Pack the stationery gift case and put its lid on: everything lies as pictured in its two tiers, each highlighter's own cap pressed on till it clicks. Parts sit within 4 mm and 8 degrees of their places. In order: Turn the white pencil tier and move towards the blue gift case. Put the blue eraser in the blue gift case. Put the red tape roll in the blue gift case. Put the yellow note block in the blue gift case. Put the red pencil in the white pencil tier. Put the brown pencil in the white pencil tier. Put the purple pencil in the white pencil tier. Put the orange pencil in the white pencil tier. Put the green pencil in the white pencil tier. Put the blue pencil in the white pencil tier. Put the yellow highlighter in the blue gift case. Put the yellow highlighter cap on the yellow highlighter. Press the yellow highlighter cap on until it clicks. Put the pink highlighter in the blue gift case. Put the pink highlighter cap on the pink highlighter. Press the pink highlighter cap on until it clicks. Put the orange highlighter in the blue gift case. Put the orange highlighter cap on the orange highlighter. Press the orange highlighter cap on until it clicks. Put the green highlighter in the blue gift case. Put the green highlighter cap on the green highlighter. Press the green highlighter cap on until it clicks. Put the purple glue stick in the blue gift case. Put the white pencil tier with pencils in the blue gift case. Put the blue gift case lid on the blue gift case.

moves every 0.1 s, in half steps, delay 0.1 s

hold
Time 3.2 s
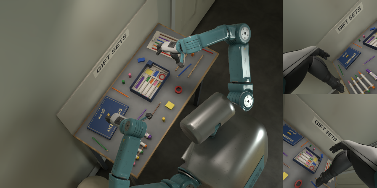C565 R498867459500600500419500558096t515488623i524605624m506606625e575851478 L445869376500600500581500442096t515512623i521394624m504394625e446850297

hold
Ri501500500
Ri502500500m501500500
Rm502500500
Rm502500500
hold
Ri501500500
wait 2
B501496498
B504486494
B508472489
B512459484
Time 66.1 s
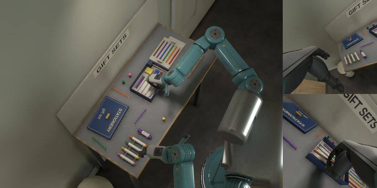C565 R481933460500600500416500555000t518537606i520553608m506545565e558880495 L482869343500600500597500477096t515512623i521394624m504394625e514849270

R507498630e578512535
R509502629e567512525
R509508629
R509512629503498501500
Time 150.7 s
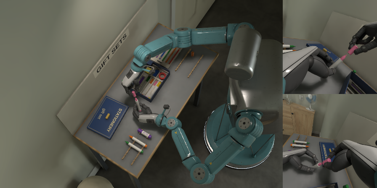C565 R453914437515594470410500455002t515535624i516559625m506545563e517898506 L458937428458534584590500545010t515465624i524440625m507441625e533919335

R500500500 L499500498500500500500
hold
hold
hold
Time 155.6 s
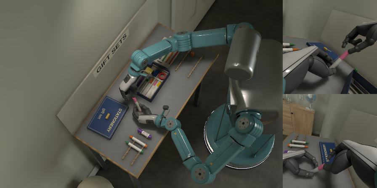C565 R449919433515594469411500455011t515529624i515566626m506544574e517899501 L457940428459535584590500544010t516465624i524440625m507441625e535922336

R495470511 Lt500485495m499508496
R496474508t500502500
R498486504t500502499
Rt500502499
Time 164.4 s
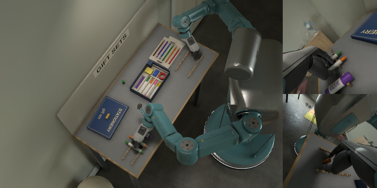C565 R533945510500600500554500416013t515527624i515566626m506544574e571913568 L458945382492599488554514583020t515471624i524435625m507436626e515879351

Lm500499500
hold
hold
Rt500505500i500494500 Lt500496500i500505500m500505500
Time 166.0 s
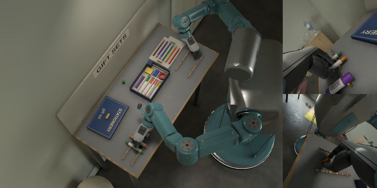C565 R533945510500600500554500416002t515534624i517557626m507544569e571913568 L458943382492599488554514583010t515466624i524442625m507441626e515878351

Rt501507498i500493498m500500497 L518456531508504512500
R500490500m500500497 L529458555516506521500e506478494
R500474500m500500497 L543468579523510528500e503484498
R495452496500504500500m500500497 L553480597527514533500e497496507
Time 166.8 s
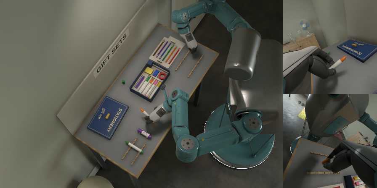C565 R528929506503600502541500409003t515534624i516558626m507544564e565911566 L473932414457588521561511578010t515466624i524442625m506441625e514876353

R430452438504564485500t501511497i502489496 L555504605535514532500e478548558
R429464437502566484500t501512496i502487495 L555506605535514532500e484596559
R429472437499568484500t502514496i502486495 L555508605538516532500e495630558
R427478438497568485500t502516495i503485495 L551514603539514529500e508634562
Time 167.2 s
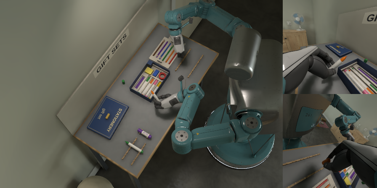C565 R513919491517598499490501400003t515534624i516557625m507545563e547908557 L486932440442564550568505573010t515466624i524442625m506441625e510895368

R427484438496568486500i503485494 L549518599538514528500e519622564
R430486441493566486500 L544518588533512524500e528604556
R432488442491564487500i502484494 L537520569528510520500e530584542
R440492449492558491500 L524518547519506514500e527560526
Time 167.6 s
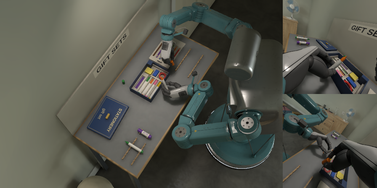C565 R498915477525596485446501416002t516534624i517557626m507545563e539907550 L495935459438539568574500568010t515466624i524442625m506441625e515917380

R451496458491548494500 L511516524510504508500e520540508
R467498472493534497500 L504510509e512522499
R482500483496520498500t502513496i501486495m500500499
R491502494t502512496i500488495
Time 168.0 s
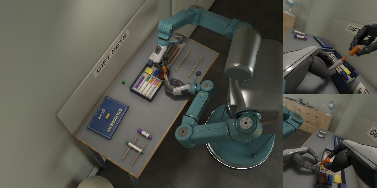C565 R491914470523594475427500432002t516534624i518558626m507545563e536907547 L497937462438534570575500566010t515466624i524442625m506441625e518922381

R497502499500504500500t501507498i499492497
R500502500
R500500500t501507498i501493498m500500501
hold
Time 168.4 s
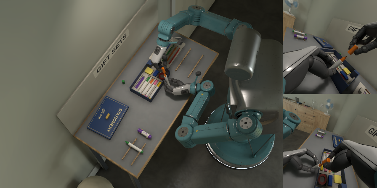C565 R490915470523594475425501434003t516533624i516558626m507545563e536907547 L497937462438534570575500566010t515466624i524442625m506441625e518922381

hold
R498510501498500501500 L499506498502500499500
R498518501497500502500 L499510498e511516491
R500520500 L499510498502500499500e513522491
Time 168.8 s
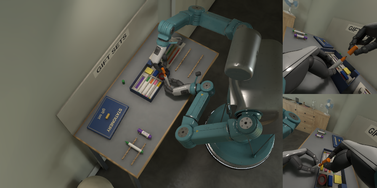C565 R490916470523594474425500434003t516534624i516558626m507545563e536907547 L497938462438534571575499566010t515466624i524442625m506441625e518923381

R502518496498500501500 Le510518493
R504522495
R506522494
R506522494
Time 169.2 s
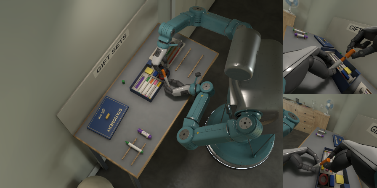C565 R491921469522594473425498434003t516534624i516558626m507545563e538911547 L496939462438534571575499566010t515466624i524442625m506441625e520926380

R506520494
R504516495 L500502500
R502512496
hold
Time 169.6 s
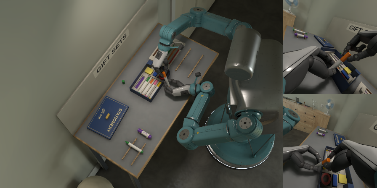C565 R491924468522594473425499434003t516534624i516558626m507545563e539913548 L497939462438534571575499566010t515466624i524442625m506441625e520926380

hold
hold
Rt500504499i500496499
Rt499500500i500499500
Rt500499500i500501500
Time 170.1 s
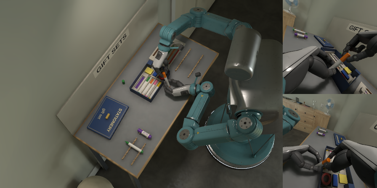C565 R491924468522594473425498434004t516533624i516559626m507545563e539913547 L496939462438534571575499566010t515466624i524442625m506441625e520926380

Rt500498500i500501500
Rt501498500i500502500
Rt501497500i500503500
Rt500495500i500506500m500498503
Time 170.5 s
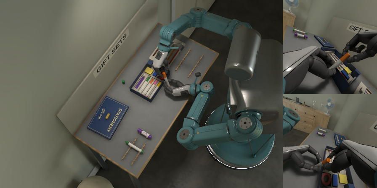C565 R491924468522594473425498434007t516531625i516560626m507545563e539913547 L496939462438534571575499566010t515466624i524442625m506441625e520926380

Rt499497500m500500504
Rt499499500m500499507
Rm500500504
R498496501i499500499
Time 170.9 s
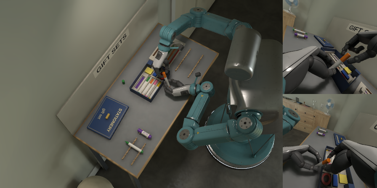C565 R491924468522594473425498434012t516528625i516566626m507544569e539913547 L497939462438534571575499566010t515466624i524442625m506441625e520926380

R498488504m499500502
R496480505
R494474506m500500502
R492476506m500500502 Lt501486495i498508497
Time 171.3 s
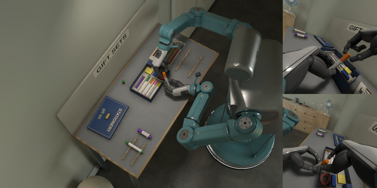C565 R491921469522594473425498434012t515528625i515566625m506544571e539912547 L497939462438534571575499566010t515466624i524442625m506441625e520926380

R490480499m500500502
R486488490502500499500m500500502
R483494482m500500502
R485502481502500499500
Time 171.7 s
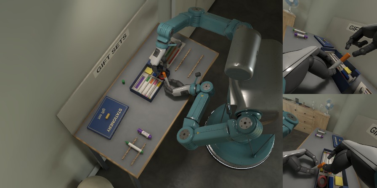C565 R488918467522594474425499434012t515528625i515566625m506543574e535909545 L496939462438534571575499566010t515466624i524442625m506441625e520926380

R494508487
R501512494
R503514498
R505522497
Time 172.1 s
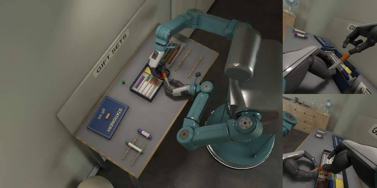C565 R487919466522594474425499434011t516529624i515566625m506543574e534909543 L497939462438534571575499566010t515466624i524442625m506441625e520926380

R506528494
R506530494t498498500
R506530494502498499500t497496501 L501500502
R503522498t496494502
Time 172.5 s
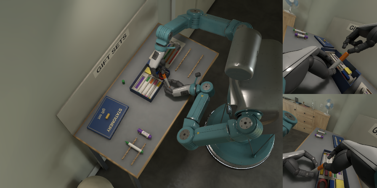C565 R487919465522594474425499434006t518534622i515566625m506543574e534910543 L496939462437534570574499567010t515465623i524440625m506441625e520926379

R501512502t495492502
R499500503t495491503
R498490504t496492502
R496478508t497494501
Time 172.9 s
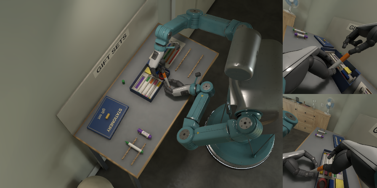C565 R487919466524594475425501433014t513526625i515566625m506543574e534909543 L497939462438534571575499566010t515466623i524441625m506441625e520926380

R494470509t501500500
R494476509t502503499
R498488504
R498496501t501503499
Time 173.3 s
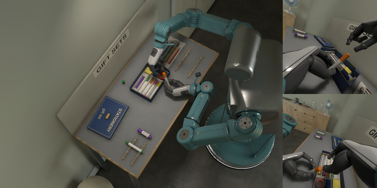C565 R486914467523594474425500433013t514527624i515566625m506543574e533906543 L497939462438534571575499566010t515466623i524441625m506441625e520926380

hold
hold
R511492509
R527480523
R543466539
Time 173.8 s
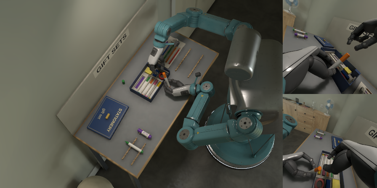C565 R487912469523594474425500433012t515528624i515566625m506543574e534906545 L497939462438534571575499566010t515466623i524441625m506441625e520926380

R554458548 L500498500
R555458550 L500482500e503506498
R549462544 L497466499498504497500e504508492
R533474528 L486456497489514491500e502502474
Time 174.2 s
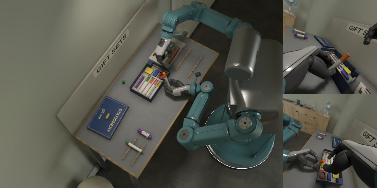C565 R497905477522594474425500434012t515528624i515566625m506543574e539903552 L497937462438534571575499566010t515466623i524441625m506441625e520926380

R519486514 L473452496480526484500e498492461
R506496506 L463460496471538478500e490474449
R501500502 L459472496463546474500
L456482495458550477500t500487496
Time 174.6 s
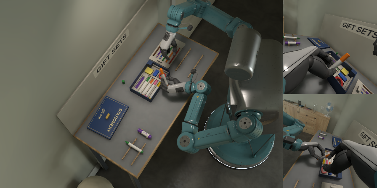C565 R502901481523594474425500434012t515528624i515566625m506543574e542901555 L492929462455550574585498553010t515466623i524441625m506441625e520925372

L455490497455550479500
L456494498453550483500
L457498500452552486500
L458502502451552492500
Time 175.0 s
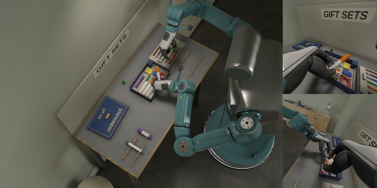C565 R502901481523594474425500433012t515528624i515566625m506543574e542901555 L484927461490577563598495520010t514466624i524442625m506441625e514910365

L459504503450550497500
L459508503449550503500e482440538
L462510504451552506500e487446545
L463512503453550512500
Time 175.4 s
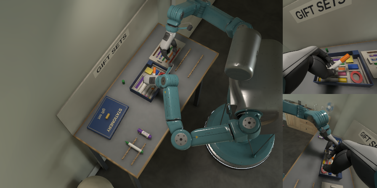C565 R502901481523594474425500433012t515528624i515566625m506543574e542901555 L476929460511594531599493485010t514466624i524442625m506441625e510896371

L468514502455548515500
L473514503462540515500
L479510502473530513500
L488506501484518508500
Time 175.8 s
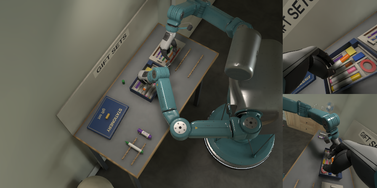C565 R502901481523594474425500433012t515528624i515566625m506543574e542901555 L468932459506600494588492453010t514466624i524442625m506441625e509889381

L493504500492510506500
hold
hold
hold
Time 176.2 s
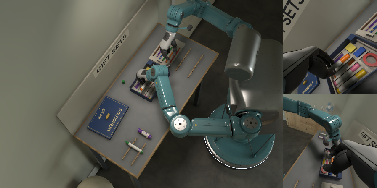C565 R502901481523594474425500433012t515528624i515566625m506543574e542901555 L467933459502599488585492448010t514466624i524442625m506441625e509888382

L502516499500498500500
L502532499498496501500
L502540499498494501500
L502536499498494501500t502486496m500508496
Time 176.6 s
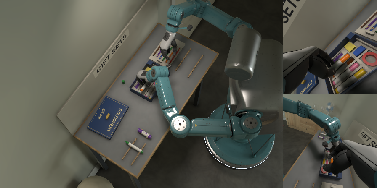C565 R502901481523594474425500433012t515528624i515566625m506543574e542901555 L467937459502599487586492450010t514466624i524442625m506441625e509891383

L502532499
L500524500
L500518500
L500512500
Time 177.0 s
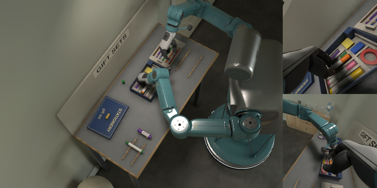C565 R502901481523594474425500433012t515528624i515566625m506543574e542901555 L467943459502599487587492451010t514467624i524442625m507441625e509894383

L500506500
hold
hold
Rt500499500i500501500 L497502499t501493498i499503499m500503499
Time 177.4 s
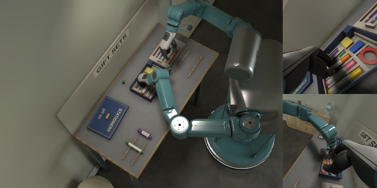C565 R502901481523594474425500433012t515528624i515566625m506543574e542901555 L467944459502599487587492451010t514467624i524442625m507442625e509895383

L496502501t500499500i500500501m500501500
L496502501t500501500i500499500m500499500
R497500499 Lt500501500i500497500m500498500
R485506503501504502500 Lt500501500i500496500m500497500
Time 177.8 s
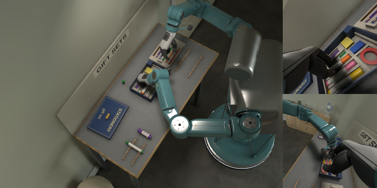C565 R502901481523594474425500433013t515528624i515567625m506543574e542901555 L467944459502599487587492451012t514469625i523443625m507441625e509895383

R471512503502508503500
R453520505505514504500 Li500496501
R435526507509518506500 L500500500t501501500i501496501
R416534508512524507500 L499486498t501502500i501495501e499486498
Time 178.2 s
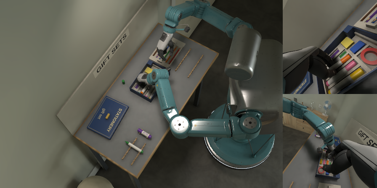C565 R494904482519595475421500439013t515527624i515567625m506544574e540902553 L467944459502599487587492451015t514470624i523441625m507438625e509895383

R402540508513528508500 L498468494500496500500t501502499e497476495
R394542510514530510500 L495454474503486501500t500500499i500498500m500498500e497472481
R391544510514530510500 L492450448503474501500t500499500
R390544508516530509500 L487452420503460501500
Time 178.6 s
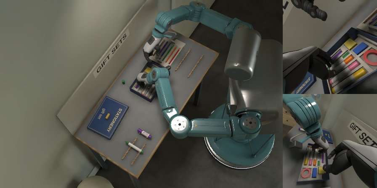C565 R476912484511598481411501453013t515527624i515567625m506544574e536902548 L466939457502599487589492455019t515471624i524436625m507438625e509891382

R388546509517530508500 L484460400504450502500
R387546508516532506500e460488443 L481472388504444502500m499500500
R389546506516532506500 L479480382504440502500
R394546503516530506500 L481486381504438502500e513490436
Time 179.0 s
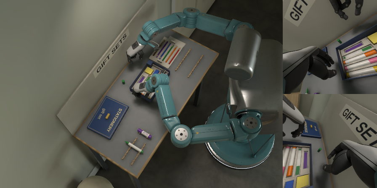C565 R452922486504599490403501474013t515527624i515567625m506544574e528901537 L463930437504600492599495487019t515470624i524436625m507436625e509887369

R407546490515526504500 L482490380504438502500e515492440
R431548469510518501500 L476500381502440503500e517498443
R490512507499498496500t500499500m499501502 L489516534498516497500e496500515 B500500500
Rm499503504
